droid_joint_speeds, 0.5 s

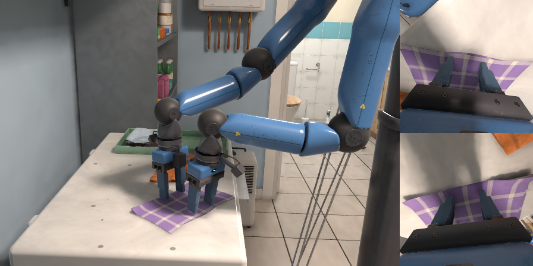R joints -35 42 34 4 -78 -106, 536 120 24, -6 4 -100, -64 -77 1, 52. L joints -1 -1 99 5 -92 -39, 454 190 24, 11 -9 -99, 64 77 0, 52. Torso joints 787. Base. Camera 424 1150 502, 4 -96 -29, -100 -5 2

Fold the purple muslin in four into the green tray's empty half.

[0.00, 0.02, -0.07, 0.00, 0.05, 0.00, 0.45, -0.01, 0.01, -0.04, -0.01, 0.02, 0.00, 0.45, 0.000, 0.000, 0.000, 0.000]
